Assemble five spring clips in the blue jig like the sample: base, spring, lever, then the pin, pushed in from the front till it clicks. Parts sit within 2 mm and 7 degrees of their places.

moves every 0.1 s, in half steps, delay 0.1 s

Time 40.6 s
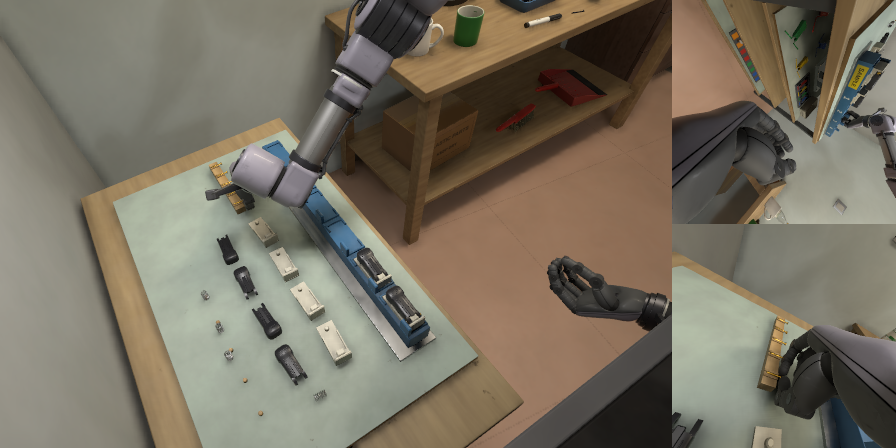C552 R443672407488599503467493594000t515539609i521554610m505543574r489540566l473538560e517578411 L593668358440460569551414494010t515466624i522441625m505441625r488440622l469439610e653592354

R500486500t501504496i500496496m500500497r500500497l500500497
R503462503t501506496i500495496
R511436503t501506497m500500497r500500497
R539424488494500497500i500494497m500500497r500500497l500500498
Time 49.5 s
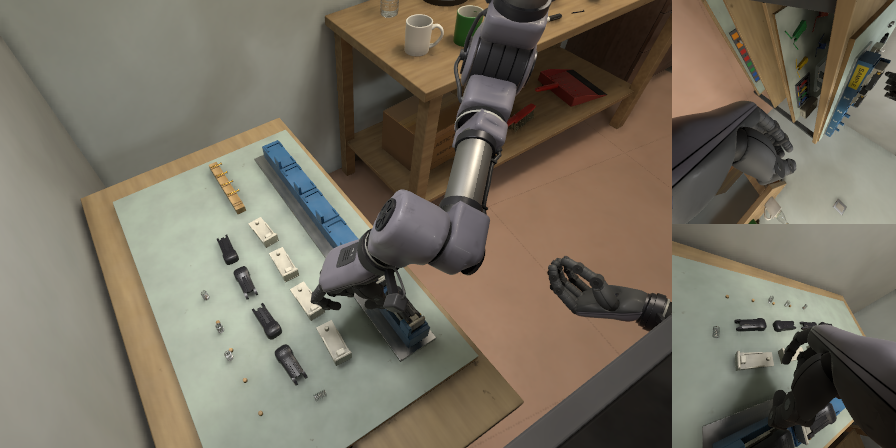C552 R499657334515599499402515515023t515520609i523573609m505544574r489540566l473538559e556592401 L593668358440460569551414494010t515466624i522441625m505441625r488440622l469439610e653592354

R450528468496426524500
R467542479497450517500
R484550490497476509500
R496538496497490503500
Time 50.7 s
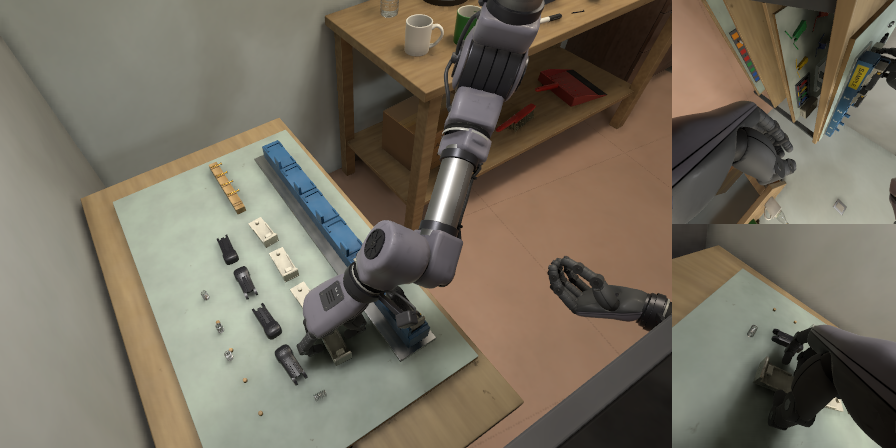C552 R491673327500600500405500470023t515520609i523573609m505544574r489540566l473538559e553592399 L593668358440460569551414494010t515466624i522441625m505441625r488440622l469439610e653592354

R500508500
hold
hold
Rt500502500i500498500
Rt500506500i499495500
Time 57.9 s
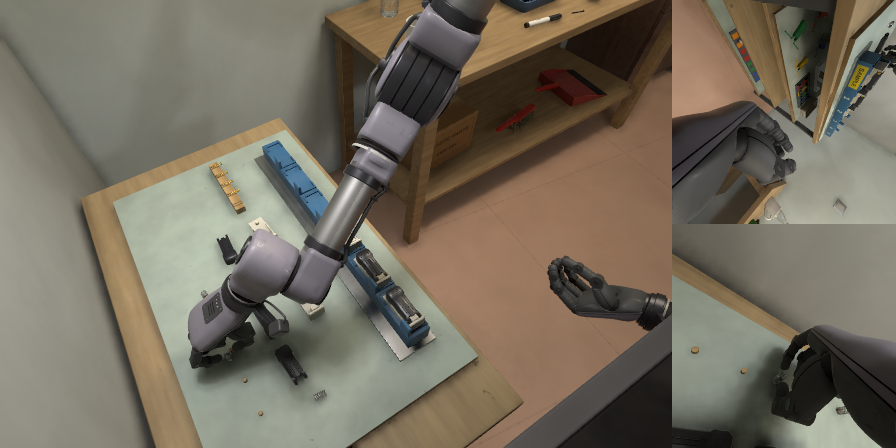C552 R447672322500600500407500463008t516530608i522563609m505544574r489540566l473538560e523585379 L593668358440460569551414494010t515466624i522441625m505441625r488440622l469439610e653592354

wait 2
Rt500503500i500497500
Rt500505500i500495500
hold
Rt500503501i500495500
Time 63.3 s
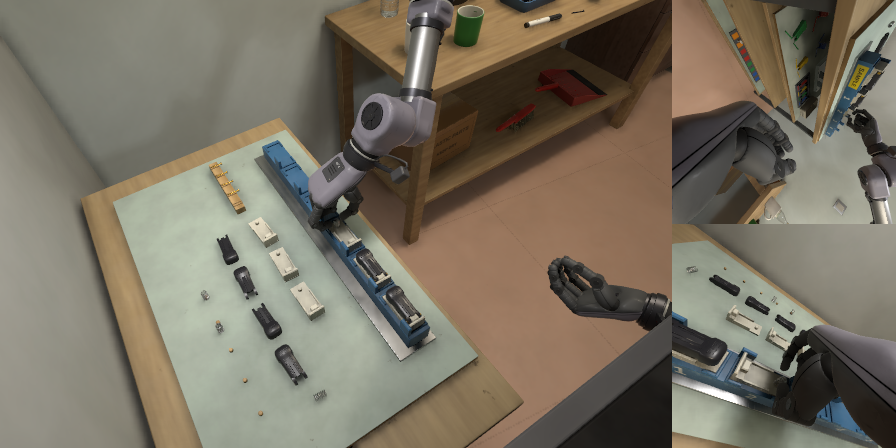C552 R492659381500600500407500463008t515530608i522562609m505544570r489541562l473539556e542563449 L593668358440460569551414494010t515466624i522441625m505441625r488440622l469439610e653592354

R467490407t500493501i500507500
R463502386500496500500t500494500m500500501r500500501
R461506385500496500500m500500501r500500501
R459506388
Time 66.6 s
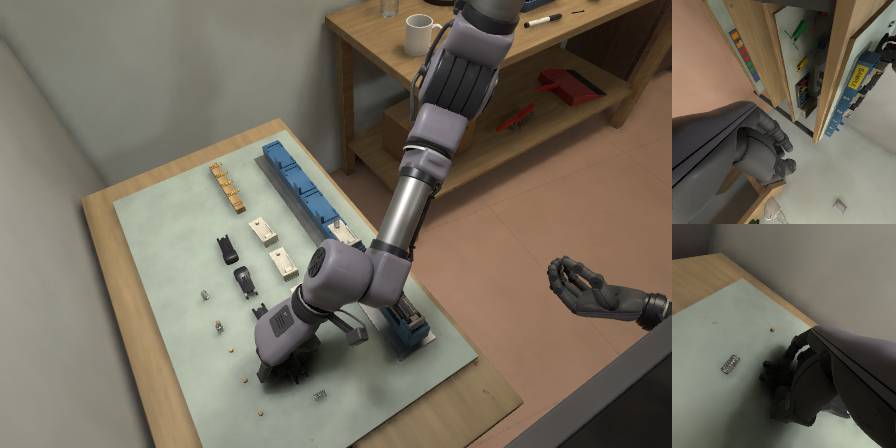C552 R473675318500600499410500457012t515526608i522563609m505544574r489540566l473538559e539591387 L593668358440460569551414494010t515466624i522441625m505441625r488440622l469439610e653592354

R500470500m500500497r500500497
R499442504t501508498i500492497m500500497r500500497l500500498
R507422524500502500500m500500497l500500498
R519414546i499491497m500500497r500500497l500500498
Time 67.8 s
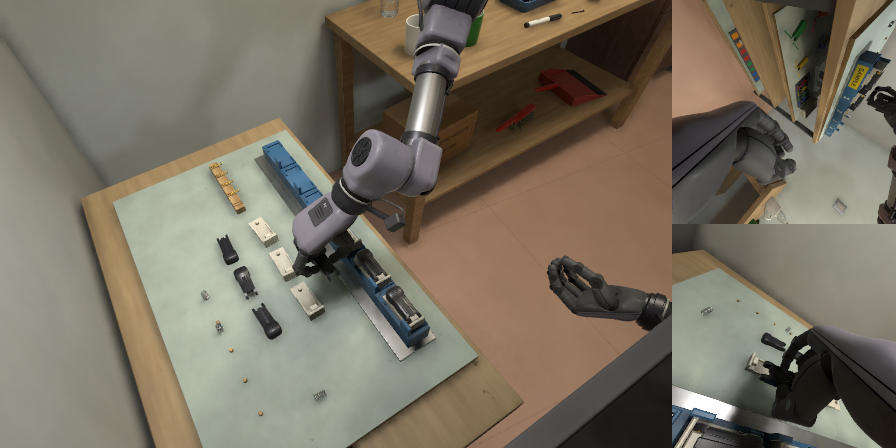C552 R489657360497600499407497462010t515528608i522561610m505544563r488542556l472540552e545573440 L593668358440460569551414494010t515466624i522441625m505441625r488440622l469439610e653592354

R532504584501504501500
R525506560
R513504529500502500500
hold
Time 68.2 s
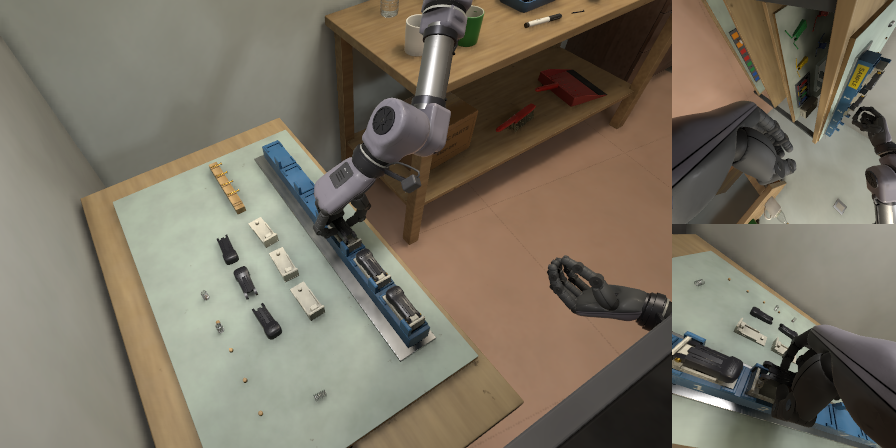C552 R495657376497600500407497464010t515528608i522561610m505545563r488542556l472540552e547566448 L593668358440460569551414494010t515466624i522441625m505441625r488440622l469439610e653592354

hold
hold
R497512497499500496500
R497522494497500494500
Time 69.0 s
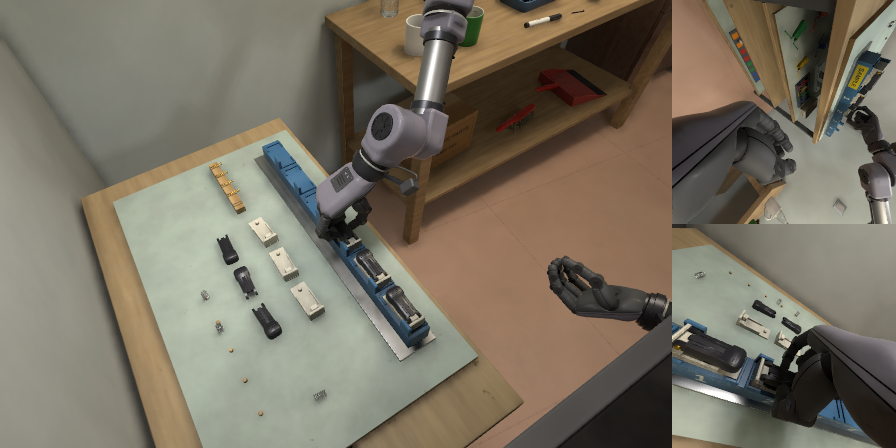C552 R495662376499600499406499465010t515528608i522561610m505545563r488542556l472540552e548568446 L593668358440460569551414494010t515466624i522441625m505441625r488440622l469439610e653592354

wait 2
Rt501507498i499493496r500501500l500501499
Rt501503500i500497499r500501500l500500499
Rt500499500i500501500r500499500l500499500
Rr500499500l500499501
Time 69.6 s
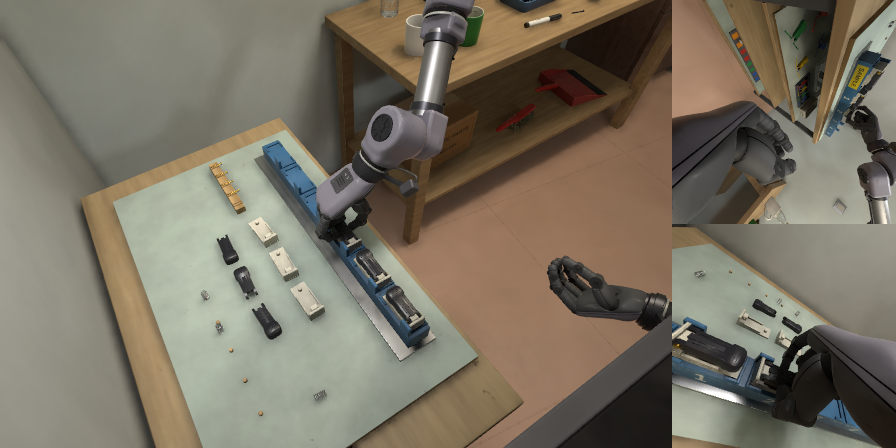C552 R495662376499600499406499465010t515528608i522561610m505545563r488543556l472540551e548568446 L593668358440460569551414494010t515466624i522441625m505441625r488440622l469439610e653592354

Rt500499500i500501500
Rt500499500i500501500
Rt500497500i500503500
Rt500496500i500504500
Rt500498500m500500502r500500502l500500501
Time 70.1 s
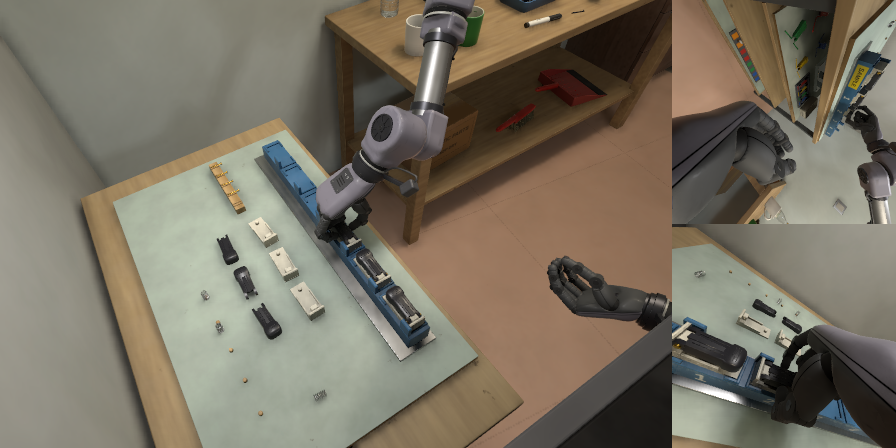C552 R495662376499600499406499465014t515525608i522564610m505545563r488542556l472539552e548568446 L593668358440460569551414494010t515466624i522441625m505441625r488440622l469439610e653592354

Rt501500500i500502500m500499506r500499505l500499504
R500498500t501502500m500500506r500499506l500499505
R496476504500504500500t501502500m500500506r500499505l500499505
R485452513500512500500i500498499m500500506r500499506l500499504
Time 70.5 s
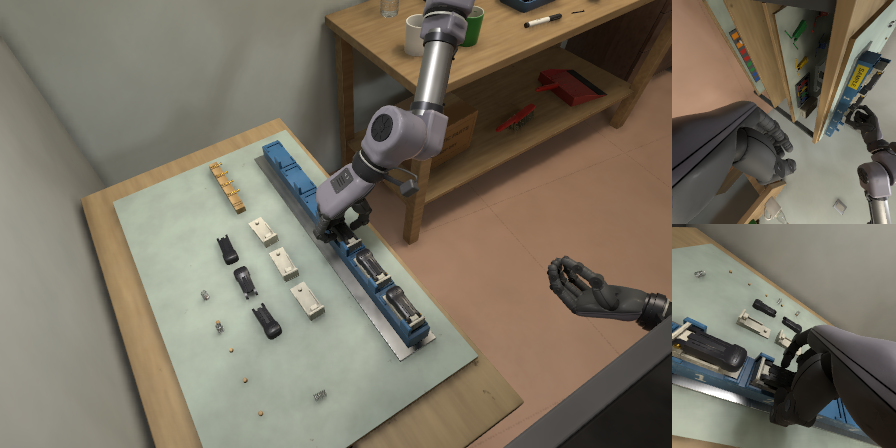C552 R495662376499600499406499465017t515524608i523567610m505544568r488541560l473538555e548568446 L593668358440460569551414494010t515466624i522441625m505441625r488440622l469439610e653592354

R451456536499538501500t500504500i499494499m500499505
R420480559496566504500t500504500
R405498569497580506500t500504500i500495500l500500501
R399506575497586506500i500497500
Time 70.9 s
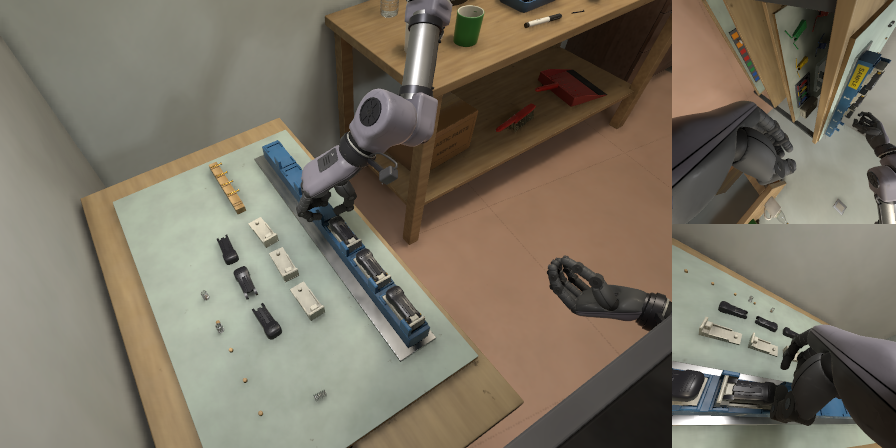C552 R486655383498600498400498491011t515527608i522563609m505543574r489540566l473537559e539562449 L593668358440460569551414494010t515466624i522441625m505441625r488440622l469439610e653592354

R397508575499586507500t500502500
R398508577499586507500t500503500
R401508574497586506500t500504500
R399508575497586506500t500501499i500498499
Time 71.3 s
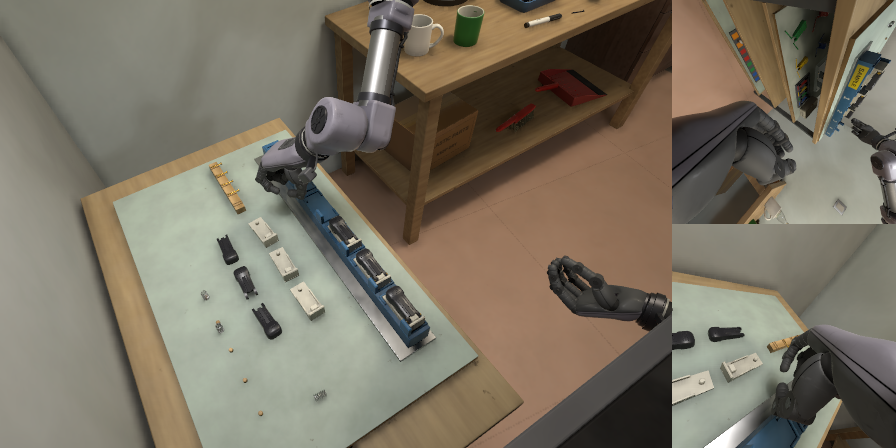C552 R464656399493600498414495551006t516530608i522560609m505543574r489540566l473537560e525561443 L593668358440460569551414494010t515466624i522441625m505441625r488440622l469439610e653592354

R402518572499582507500t500499500i500500501
R411532564500574506500t500499500i500499500
R441548543500552503500t500504499i500497499m500500499r500500499l500500499
R473554519499524501500t500501500i500500499m500501500r500500501l500500499
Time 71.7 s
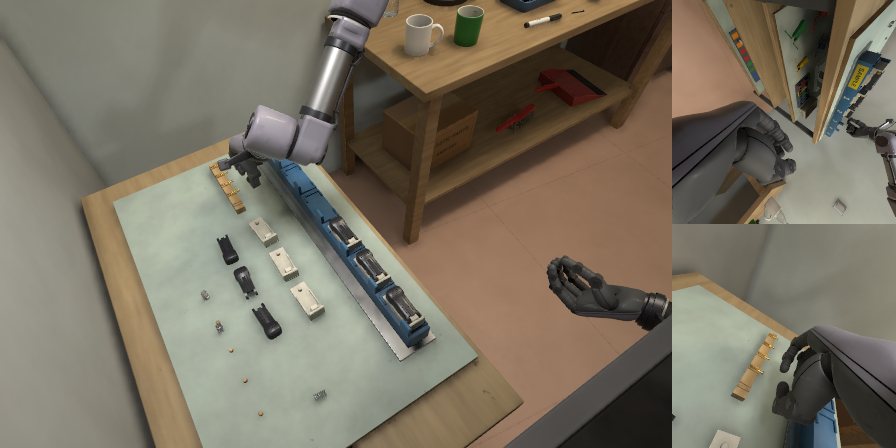C552 R444660414488599501456494590005t516531608i522559610m505543574r489540566l473537560e514566430 L593668358440460569551414494010t515466624i522441625m505441625r488440622l469439610e653592354

R497540506t500502500i500501500m500501500l500501500
R503518500501502501500t500500501i500502501m500500501r500500501l500500501
hold
hold
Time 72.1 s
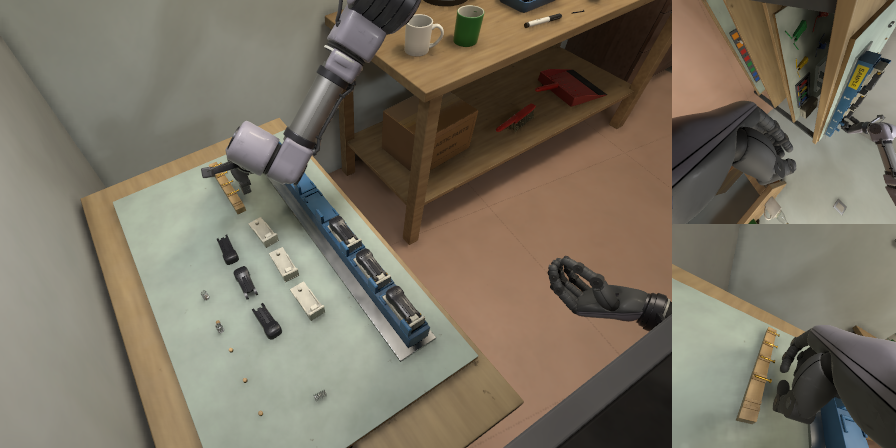C552 R441668416488599502467494594003t515533608i522559609m505544574r489540567l473538560e515573419 L593668358440460569551414494010t515466624i522441625m505441625r488440622l469439610e653592354

R493510496500502500500
R487518490500506500500
R489520489
R494516494
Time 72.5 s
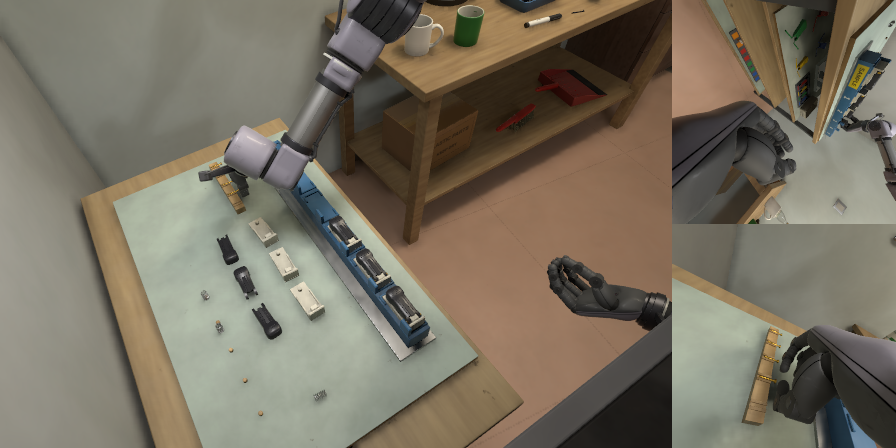C552 R439670415488599503469494595003t515533609i522559609m505544575r489540567l473538560e515575414 L593668358440460569551414494010t515466624i522441625m505441625r488440622l469439610e653592354

R499510501
hold
hold
Rt500502500i500498500
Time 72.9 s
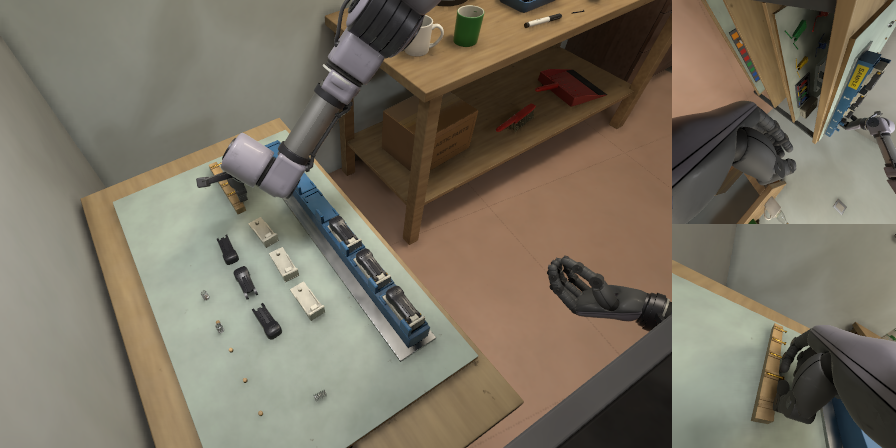C552 R438672415488599503469494595003t515533609i522559609m505544575r489540567l473538560e514576410 L593668358440460569551414494010t515466624i522441625m505441625r488440622l469439610e653592354

Rt500506500i499495500
hold
Ri499495500
Rt500501500i499495500
Rt500500499i500499499m500500499
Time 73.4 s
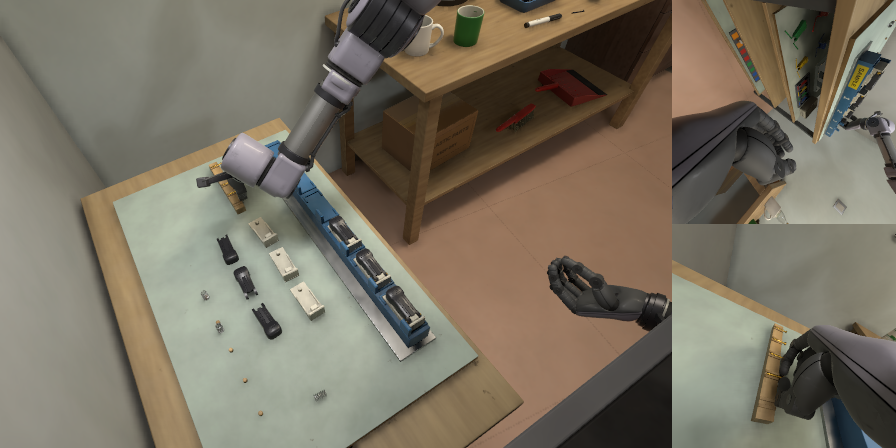C552 R438672415488599503469493595000t515538609i521554610m505544575r489540567l473538560e514576410 L593668358440460569551414494010t515466624i522441625m505441625r488440622l469439610e653592354

Rt501502498i500498498m500500498r500500498l500500498
Rt501505497i500496497m500500497r500500497
Ri500495497m500500497r500500497l500500497
R501494499t501506497i500494496m500500497r500500497
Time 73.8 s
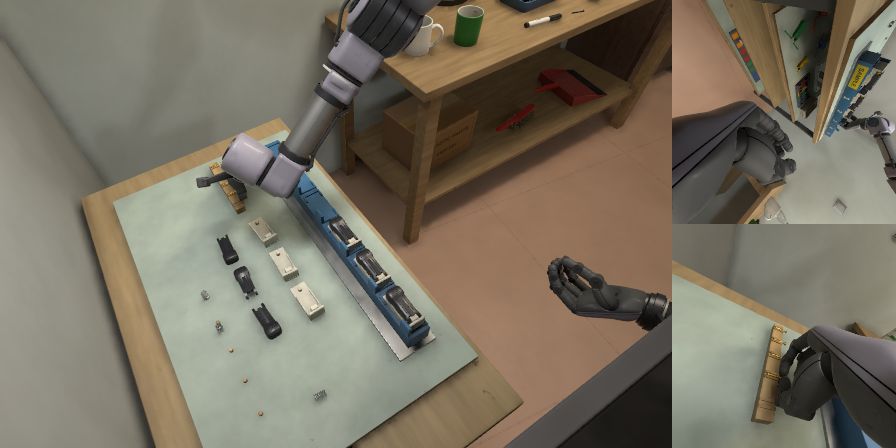C552 R438672415488599503469494595000t515539608i521554609m505544572r489540564l473538558e514576410 L593668358440460569551414494010t515466624i522441625m505441625r488440622l469439610e653592354

R501486499m500500497r500500497l500500498
R503460503t501505498i500493496m500500497r500500497l500500498
R511434503m500500497r500500497l500500498
R539424491496500496500m500500497r500501497l500500498
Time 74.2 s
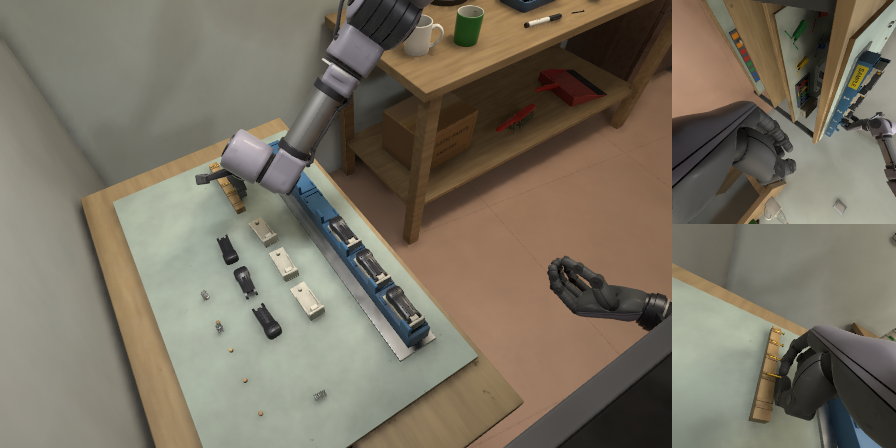C552 R439666415488599503469493595000t515539608i521554610m505544569r489540561l473538556e513571421 L593668358440460569551414494010t515466624i522441625m505441625r488440622l469439610e653592354

R572430472490500490500m500500497l500501498
R598456453486500486500m500500497r500501497l500501498
R611484443481500485500
R615500439480500483500m500501498r500501498l500501498
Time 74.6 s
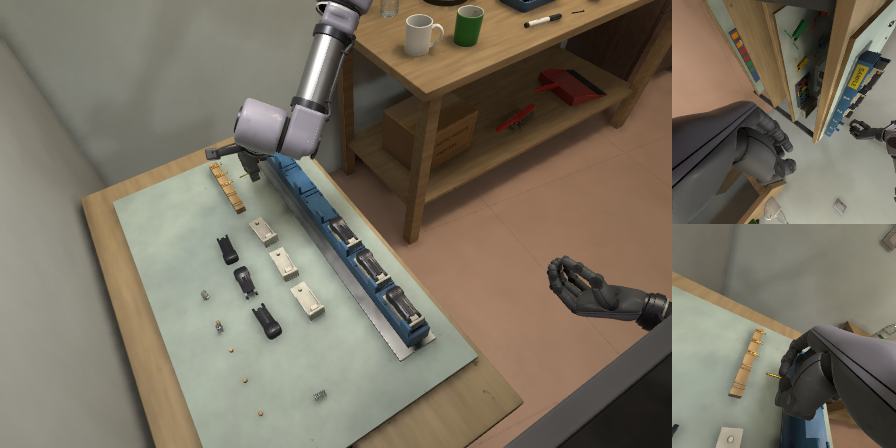C552 R452654409492600497469500595000t515539608i521554610m505544565r488541558l473538553e510558434 L593668358440460569551414494010t515466624i522441625m505441625r488440622l469439610e653592354

R616502437480500483500
R615502436480500483500
R615502439480500483500
R612502439480500483500
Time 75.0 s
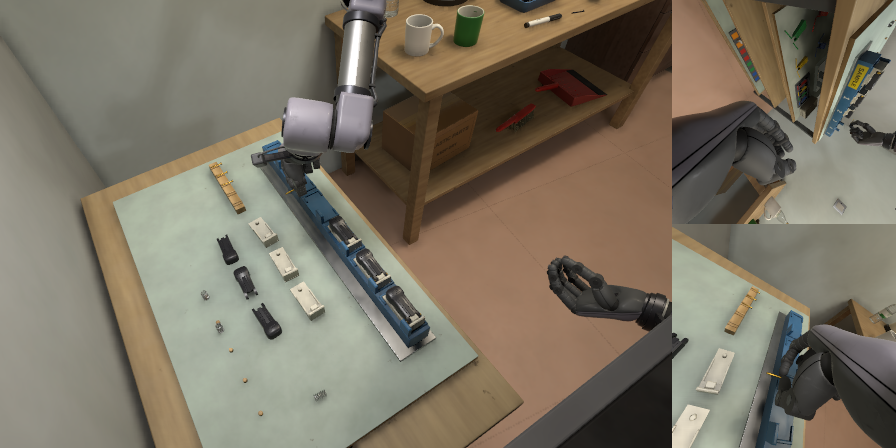C552 R477654396503599483470517594000t515539608i521554610m505545563r488542556l472539551e516558440 L593668358440460569551414494010t515466624i522441625m505441625r488440622l469439610e653592354

R612502439481500485500i499493495m500500499r500501500l500501499
R612504436481500485500
R605510440481500485500
R566528455487500490500
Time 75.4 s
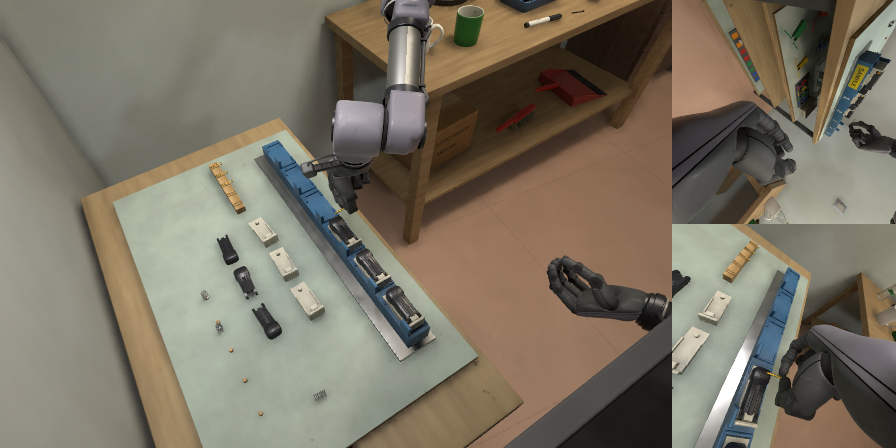C552 R501654383514594470473533590000t515539608i521554610m505545563r488543556l472540551e532566442 L593668358440460569551414494010t515466624i522441625m505441625r488440622l469439610e653592354

R526542473491500494500
R504532487
hold
hold
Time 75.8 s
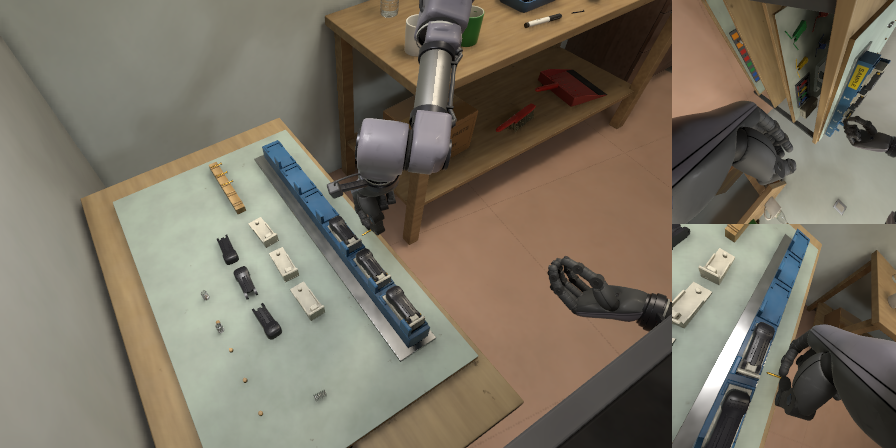C552 R510661376518591464474540588000t515539608i521554610m505545562r488543556l472540550e543574437 L593668358440460569551414494010t515466624i522441625m505441625r488440622l469439610e653592354

R500500500
R499500499
R493500496500498503500
R487500493499498504500
R486500492497500503500
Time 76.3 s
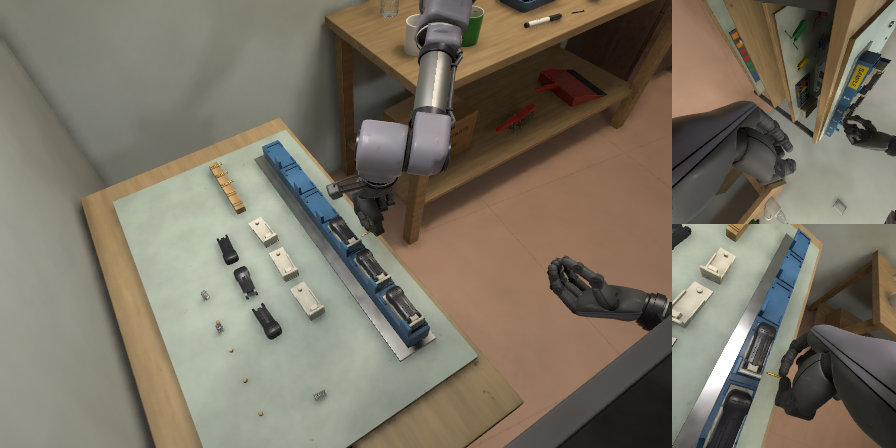C552 R509661375518591464474540588000t515539608i521554610m505545562r488543556l472540550e543575437 L593668358440460569551414494010t515466624i522441625m505441625r488440622l469439610e653592354

R489500495
hold
R499500499
hold
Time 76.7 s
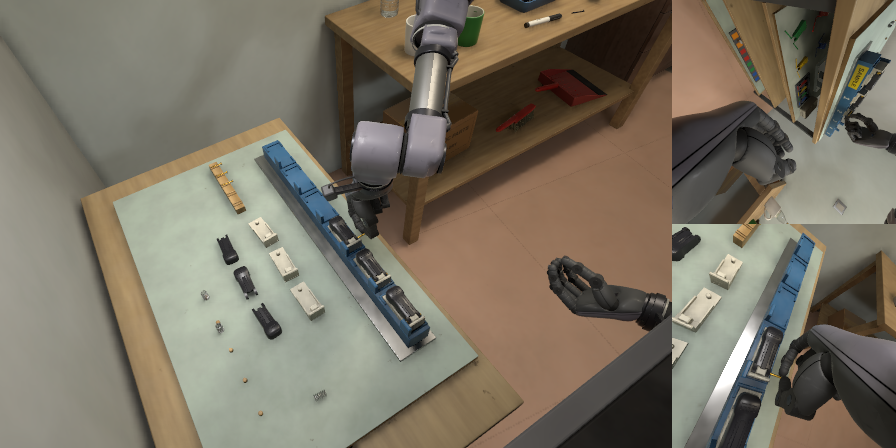C552 R507661374517591463473541587000t515539608i521554610m505545562r488543556l472540550e542575436 L593668358440460569551414494010t515466624i522441625m505441625r488440622l469439610e653592354

hold
R497500497
R493500496
R490500493
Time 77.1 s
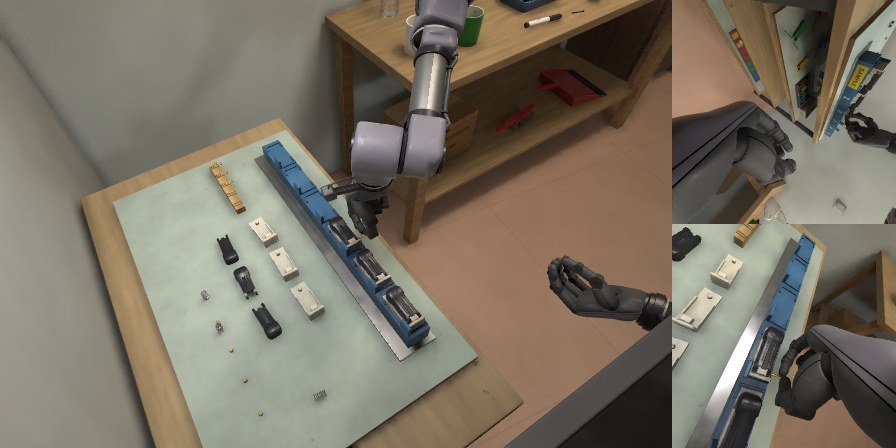C552 R507661374517591463473541587000t515539608i521554610m505545562r488543556l472540550e542575436 L593668358440460569551414494010t515466624i522441625m505441625r488440622l469439610e653592354

R490500493
hold
R496498499
hold
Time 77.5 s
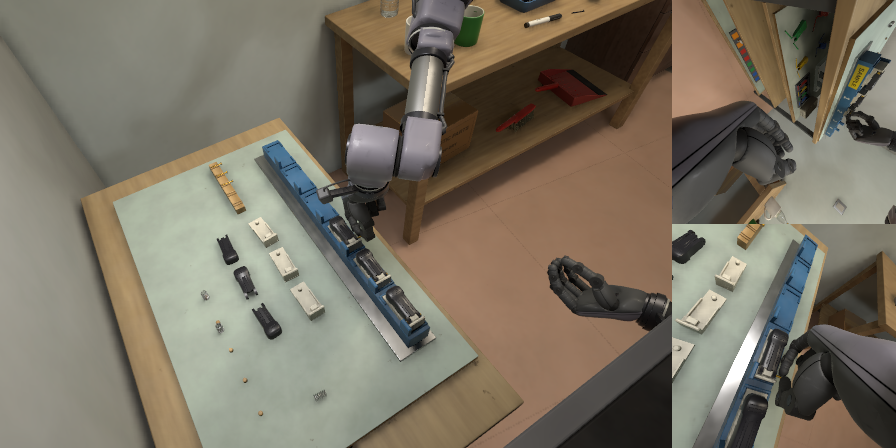C552 R505661373517591463473541587000t515539608i521554610m505545562r488543556l472540550e540575435 L593668358440460569551414494010t515466624i522441625m505441625r488440622l469439610e653592354

Rt501505498i499492494
Rt501503499i500494496
Rt500501500i500498499
Rt500499500i500501500
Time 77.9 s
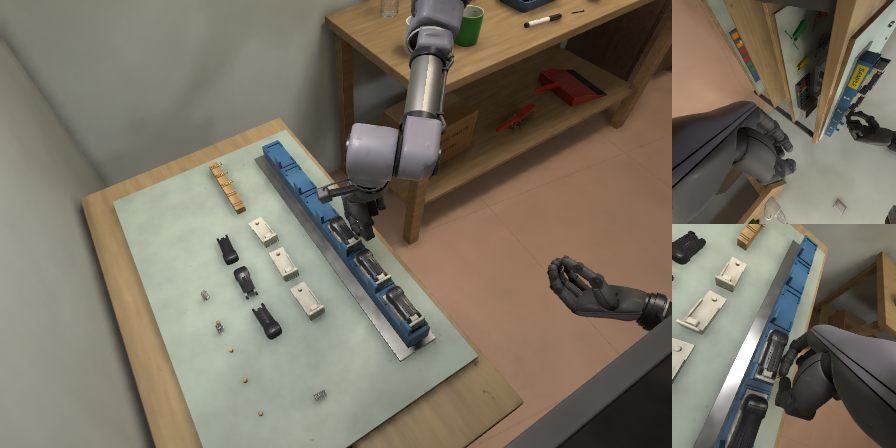C552 R505661373517591463473541587000t515539608i521553610m505545562r488543556l472540550e540575435 L593668358440460569551414494010t515466624i522441625m505441625r488440622l469439610e653592354

hold
Rt500499500i500502500
Rt500498500i500503500m500500502r500499501l500499501
Rt500497500i500504500m500499505r500498505l500499504
Rm500499506r500499505l500499505
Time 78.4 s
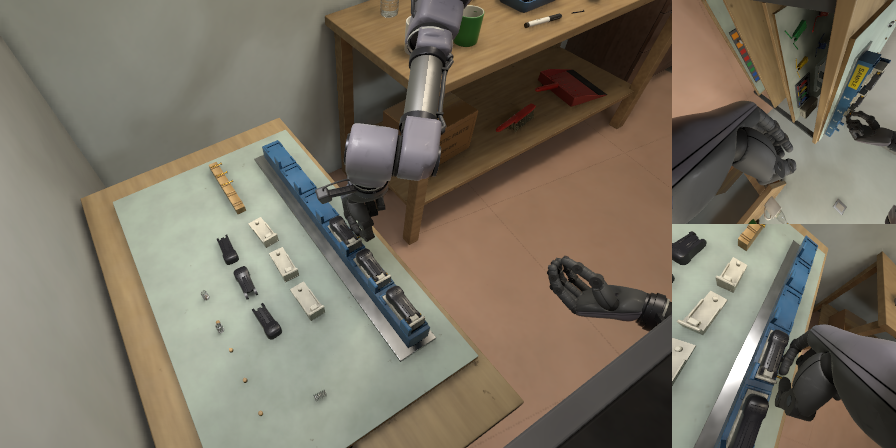C552 R505661373517591463473541587000t515538608i522556610m505545563r488543556l472540551e540575435 L593668358440460569551414494010t515466624i522441625m505441625r488440622l469439610e653592354

Rm500500506r500499505l500499505
Rm500500506r500499505l500499504
R501500501t500498500i500501500m500500505r500499504l500499504
R507500504t500495500i500504500r500499503
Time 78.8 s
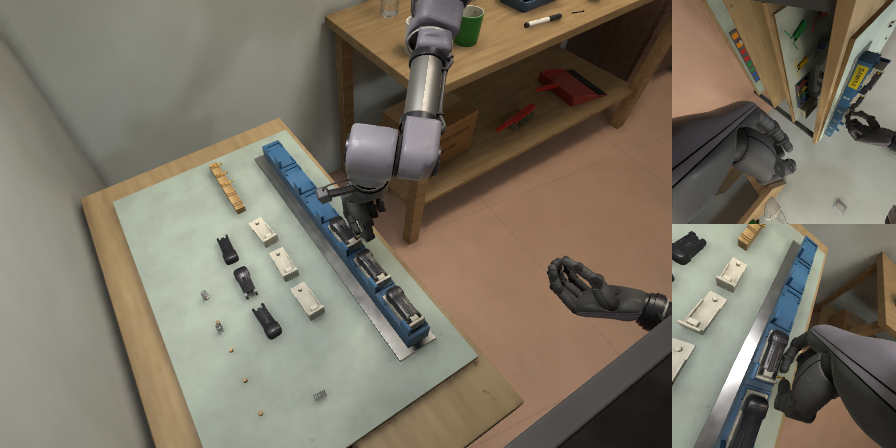C552 R505661373517591463473541587001t515535608i522558610m505544570r489541563l473538557e540575435 L593668358440460569551414494010t515466624i522441625m505441625r488440622l469439610e653592354

R514500505501498499500t501492501i501508500m500500502
R521496498510496481500t500490502i501509500r500500501
R524492487518494464500t500493501
R515492479515494473500t500497500
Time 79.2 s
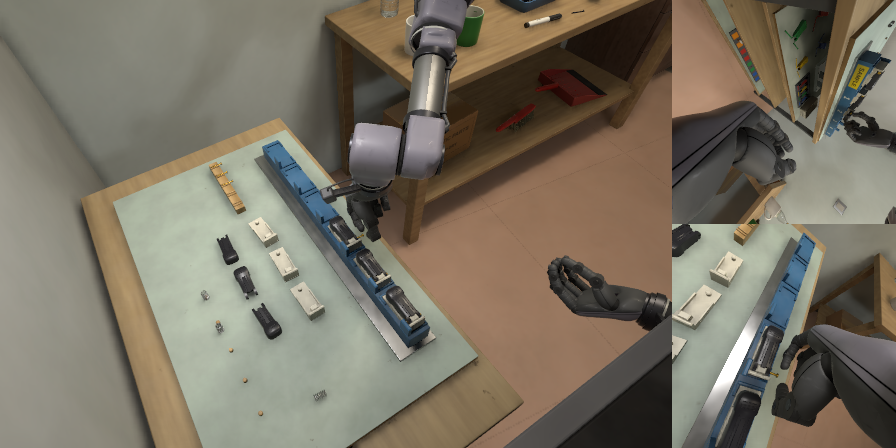C552 R508661374522591466474540588012t515528609i523566610m505544574r489540565l473538559e540575435 L594668358440460569551414494010t515466624i522441625m505441625r488440622l469439610e653592354

R512496479507496487500t500499499
R511500489
hold
hold
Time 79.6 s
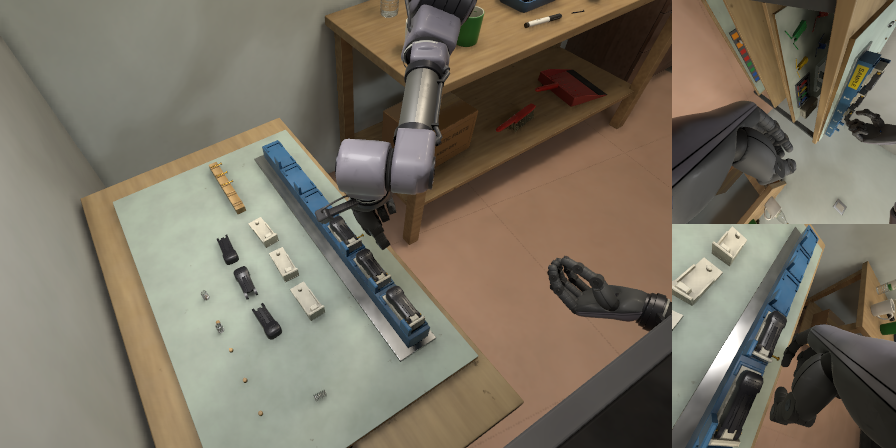C552 R512659370534590472476537590017t515524609i523569610m505544574r489540566l473538559e538579429 L593668358440460569551414494010t515466624i522441625m505441625r488440622l469439610e653592354

hold
R496500496
R490500493
R486500492
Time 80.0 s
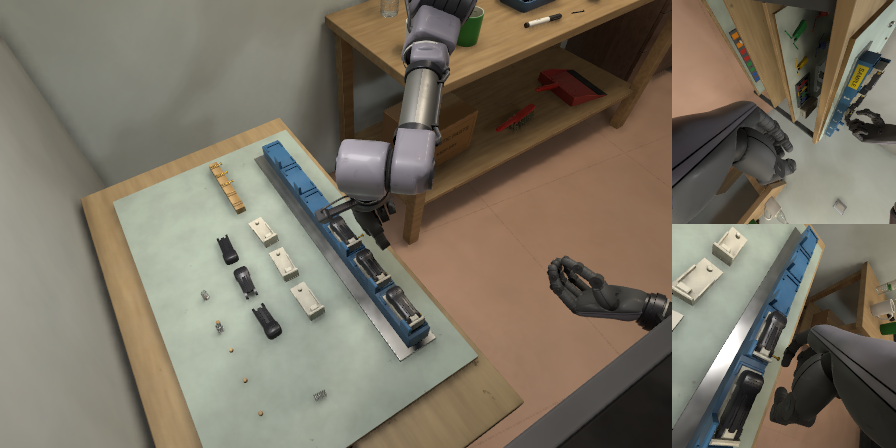C552 R511659370534590472476537590017t515524608i523569610m505544574r489540566l473538559e538579428 L593668358440460569551414494010t515466624i522441625m505441625r488440622l469439610e653592354

R487500493
R487500490499502501500
R486498489
R481498488
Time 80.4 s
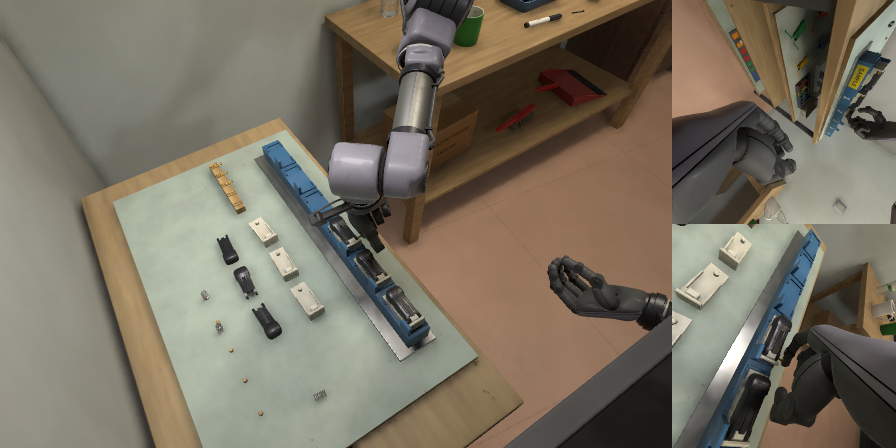C552 R509660368534590472477537590017t515524608i523569610m505544574r489540566l473538559e536579427 L593668358440460569551414494010t515466624i522441625m505441625r488440622l469439610e653592354

R481496488
R484496490500498500500i500498499
hold
hold
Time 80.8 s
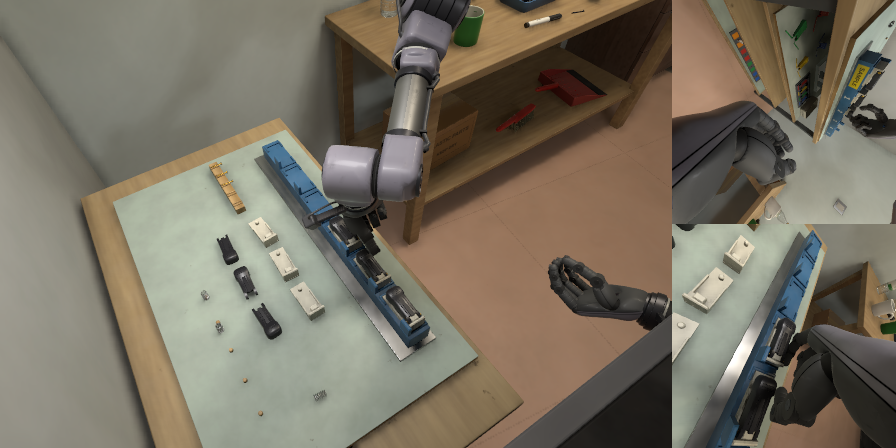C552 R507659367534590472478537590018t515524608i523570611m505544574r489540566l473538559e534579425 L594668358440460569551414494010t515466624i522441625m505441625r488440622l469439610e653592354

Ri500497498
R491498494
R501498501i500496498
R513494507
R513472504499490504500
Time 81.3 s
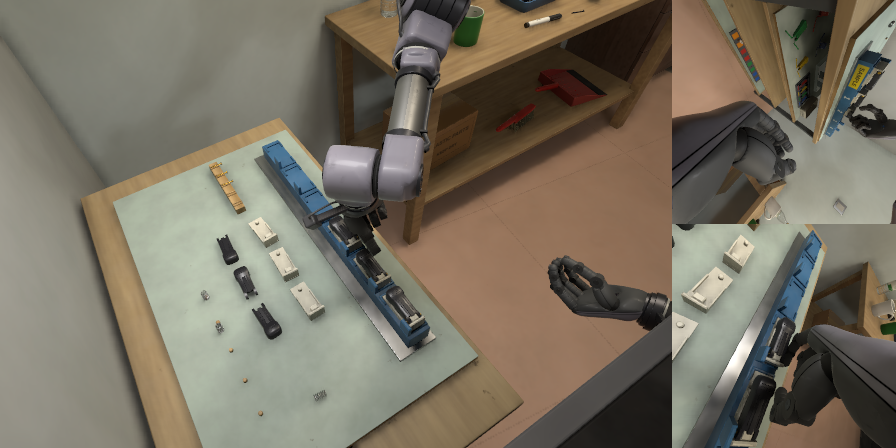C552 R508659368534590472477537590017t515524609i523568609m505544574r489540566l473538559e535579426 L593668358440460569551414494010t515466624i522441625m505441625r488440622l469439610e653592354

R506454494497480506500t500501500i500498500
R495464479493458513500t500504500i499497501
R488488466492436520500i499496501
R491504458490428521500t500504500
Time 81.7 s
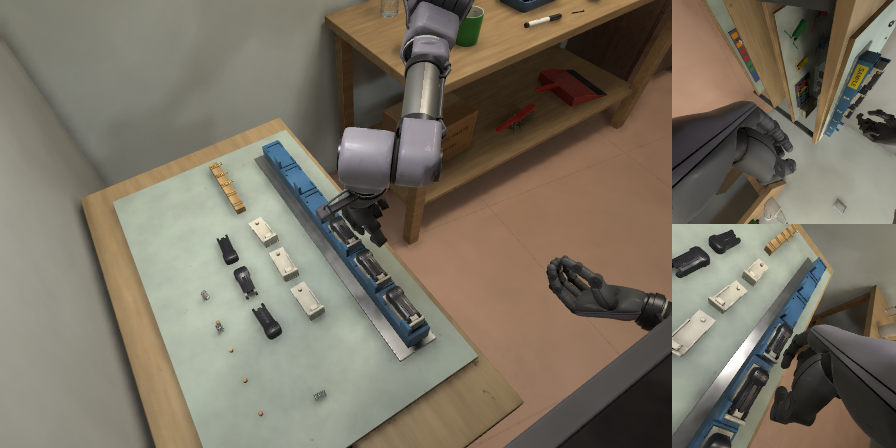C552 R508652365533591476456537581013t515526609i522565609m505544574r489540566l473538559e537579429 L593668358440460569551414494010t515466624i522441625m505441625r488440622l469439610e653592354

R489508456489424523500t500503500
R487508459486424523500t500503500
R488508461485422521500t501500499i500498499
R489508462480424517500t501502498i500496498m500500498r500500498l500500498
